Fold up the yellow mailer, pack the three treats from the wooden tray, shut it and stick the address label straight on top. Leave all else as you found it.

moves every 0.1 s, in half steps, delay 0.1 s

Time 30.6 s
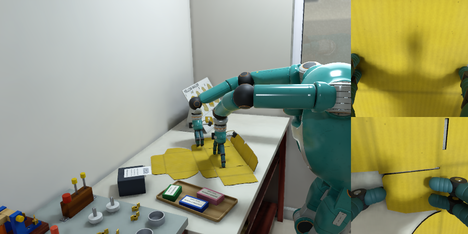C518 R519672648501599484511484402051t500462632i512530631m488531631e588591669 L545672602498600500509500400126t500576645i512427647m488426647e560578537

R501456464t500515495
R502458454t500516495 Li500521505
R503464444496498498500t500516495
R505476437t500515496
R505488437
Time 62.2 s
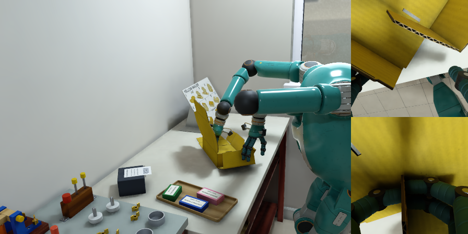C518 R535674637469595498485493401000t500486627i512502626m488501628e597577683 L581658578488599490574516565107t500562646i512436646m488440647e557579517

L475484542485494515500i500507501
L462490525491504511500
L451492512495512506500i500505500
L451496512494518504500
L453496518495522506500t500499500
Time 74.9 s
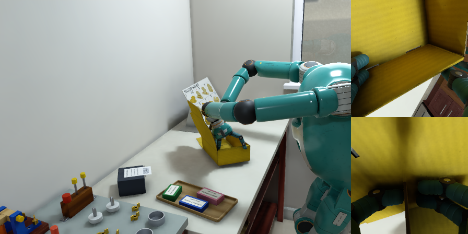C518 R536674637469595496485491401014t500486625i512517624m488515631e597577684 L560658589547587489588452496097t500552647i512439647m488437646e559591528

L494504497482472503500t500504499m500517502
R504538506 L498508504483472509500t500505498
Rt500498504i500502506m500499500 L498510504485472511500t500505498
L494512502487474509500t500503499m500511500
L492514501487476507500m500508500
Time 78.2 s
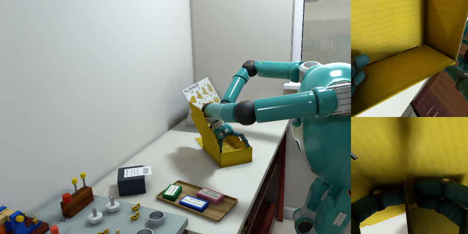C518 R536675637469595497485492401013t500486625i512516625m488515630e597578683 L562658591551585488586450509109t500561645i512439647m488432645e559593530

L500514496499500510500m500512503
R502534506 L500518496499498510500m500512502
L500520496499496508500t500498501i500502500m500506501e498494494
L502524496497496508500t500492502i500505501m500506501e500496494
L502526496497496508500t500487503i500508501m500507502
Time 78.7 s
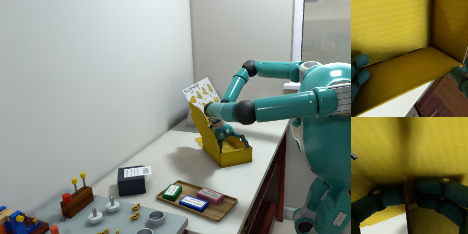C518 R536675637469595497485492401013t500486625i512516625m488515630e597578683 L561660591545589489589456509110t500565644i512439647m488437646e559591529

L502530496497494508500t500487503i500506501
L502534496495494510500t500488503i500502500m500505501
L504534496495494510500t500489503i500499500
Lt500490503i500497500m500503500
Lt500490503i500497500m500502500
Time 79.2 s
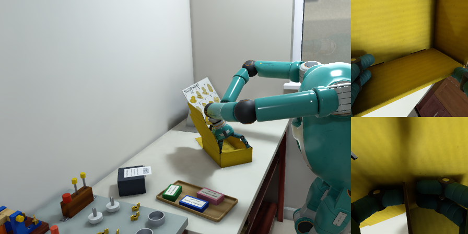C518 R536675637469595497485492401013t500486625i512516625m488515630e597578683 L561661591544589491590457510109t500568643i512445647m488439647e559591528

L503530494i500497499m500501500
R503532508 Lt500490502i500497499
Lt500490503
Lt500490503
Lm500500501
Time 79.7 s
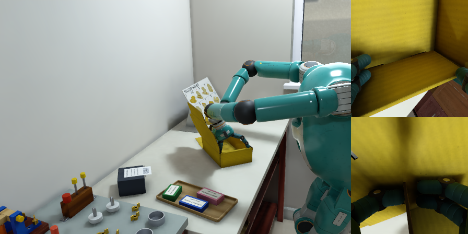C518 R536675637469595497485492401012t500486624i512517625m488515630e597578683 L561662592544589491590458513114t500571642i512441647m488439647e559591529

L503526490497504510500i500499500
L505528488497506512500m500501500
L507532485497508512500t500486504i500502501m500502500
L509534485497510512500t500483505i500504501m500504501
L509536485495510512500t500482505
Lm500503500
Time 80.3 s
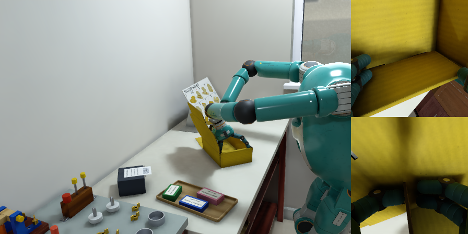C518 R536675637469595497485492401012t500487624i512517625m488515630e597578683 L561662592542590491590459512114t500573642i512442647m488441647e559591528

hold
L509534483
Lt500483505m500501500
Lt500484504i500499499
Lt500485504i500498499m500499500
Lt500486504
R504530506m500501501 L509532485t500487504i500497500m500499500
R506528505t500490509i500510511m500508506 L509520491498508502500t500488504m500499500
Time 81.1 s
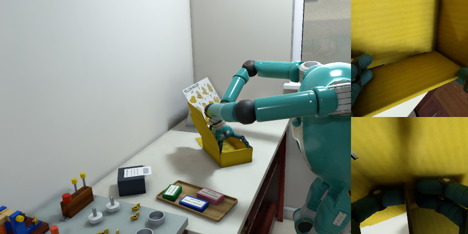C518 R536675637469595497485492401012t500487624i512517625m488515630e597578683 L561662592543590490590458512114t500573642i512443647m488441647e559591529

R508522503t500475518i500521517m500523514 L510506497499506488500
R508508503t500459521i500535521m500537515 L508488503499510492500t500489504
R506494505t500458517i500543518m500534511 L506472505500514506500t500490503i500502500m500504501
R505488510t500458509i500543510m500524503 L509458507504510520500t500491502i500504501m500507502
R503484514504498496500t500458501i500532501m500512500 L513450507504502528500t500493501i500504501m500506501
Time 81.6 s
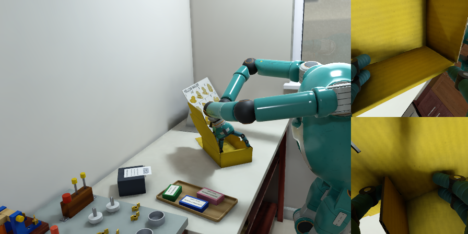C518 R537670636469595497486492401065t500466643i512547646m488549646e598575684 L563657592546588487589454507102t500560646i512441647m488439647e559591531

R508486519505486492500t500459497i500507500m500511500 L519450506509494535500t500503499i500497499m500500499e491436461
R515494511505474488500t500487498i500496500m500504500 L523454506515486541500i500496499
R519504510507470485500t500507501 L520464496519482541500m500497499
R519506508507468483500t500512504i500498501m500498501 L515472487521480536500
R519510508507468483500t500516503i500495501m500493501 L511484459518480529500t500501500
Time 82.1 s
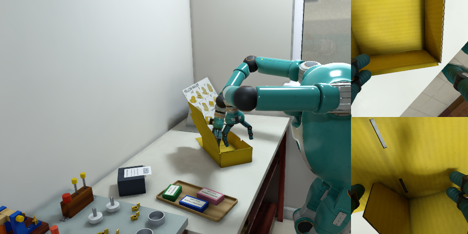C518 R540667640478598497503498400108t500434644i512559646m488558646e599572685 L566645593512599502598487514104t500561645i512440647m488439646e557576519

R519510508507468483500t500503501i500498500m500498500e493498493 L508492429516482521500
R517512507507474487500t500506501i500493501m500495501 L504498409511484513500
R510512503505482492500t500511501i500489501m500492501 L502500405509486509500
R506518501t500500499i500501500m500503500 L501502420506488505500
R504522502 L501504436504492502500
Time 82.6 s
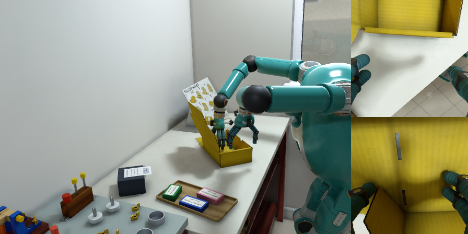C518 R544668642490599499526502403086t500447647i512551648m488550648e598571684 L566642573494599515596502528105t500562645i512440647m488439646e561570494

R502526502500500498500t500493499 L499504464502496500500e517494460
R502528500i500505499
R502528500t500499500i500505500
Ri500506501 L498506500
Ri500507501
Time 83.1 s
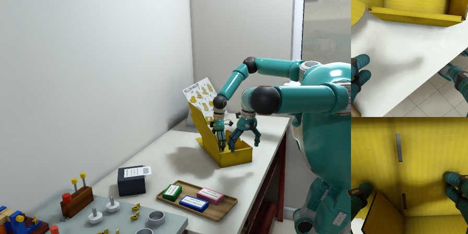C518 R544670642491600496527499404097t500441646i512554645m488557647e598573684 L567642567493598516595502531105t500562645i512440647m488439646e564568484

Ri500507501
Ri500508501
Ri500509501
hold
Ri500510501 L498500500
Ri500511501
hold
Ri500512500 L498500498
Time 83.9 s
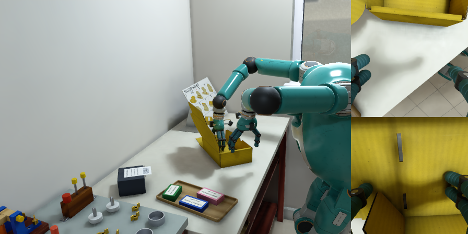C518 R543670642491600496527498404097t500441645i512554647m488557647e598573684 L567642566493598516595502531105t500562645i512440647m488439646e564569484

R504526498
R504528502i500513499
R505534508
R505536512i500513499
R505534510i500512499
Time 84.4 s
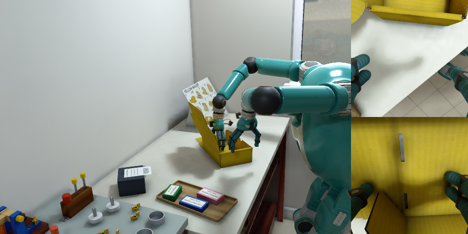C518 R543670642491599496527498404097t500443645i512557647m488557647e599573685 L567642566493598516595502531105t500562645i512440647m488439646e564569484

Ri500511499 L496502502
Rt500495500
Rt500494500
Rt500493500i500509500
Rt500492500i500508500
Rt500492500 L485500493502498500500
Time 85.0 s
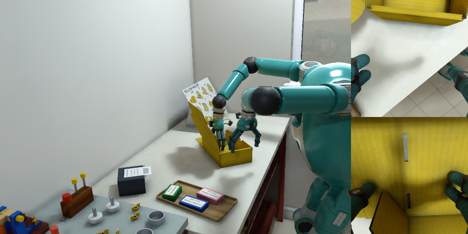C518 R543670643491599497527499404098t500443646i512560646m488557647e599573685 L567642566493598516595502531105t500562645i512440647m488439646e564569484

Ri500507500 L464498473510498499500
Rt500494499i500506500 L439498465518500497500
L416500477522508496500
Ri500504500 L418506509518510499500
R508532501t500499500 L450516550
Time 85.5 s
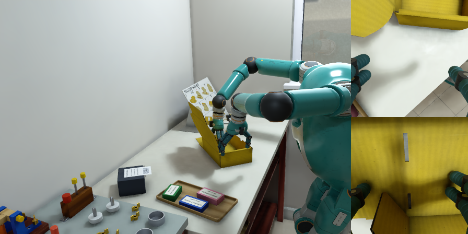C518 R543670644491599496527498404104t500438645i512560646m488557647e599574685 L553642561496596529596496529105t500562645i512440647m488439646e569571473

Ri500504500 L491516565502502502500e470510553
Rt500501500i500503500 L528504542499498508500
Rt500501500 L548492520497496512500
Rt500502500i500502501 L556492521493496513500
R508532501i500501502 L551496530489496515500
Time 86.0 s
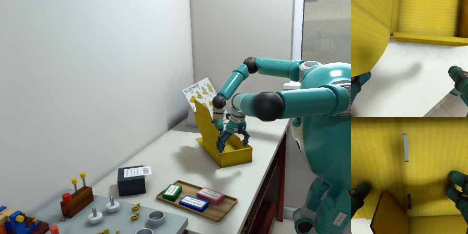C518 R543670644491599496526499404104t500438645i512560645m488557647e599574685 L556643571490595530596501529106t500562646i512439646m488439646e565572481

R508534501t500504501 L542498541485496517500
Rt500504501i500500502 L528496552483496517500
Rt500505501i500499502 L513494559481496516500
Ri500498502 L495496559479498512500e483482610
Rt500506501 L477498556479498510500
